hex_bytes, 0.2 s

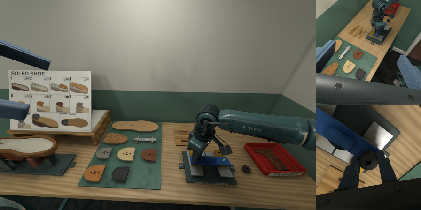R 161 442 308, 1 100 2, -69 2 -72, 31. L -188 66 170, 72 56 42, 35 23 -91, 110. Base. Camera 532, 0 54 84, 100 0 0

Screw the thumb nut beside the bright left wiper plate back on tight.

8108097FE800800800FFF800800800800800800000800800800
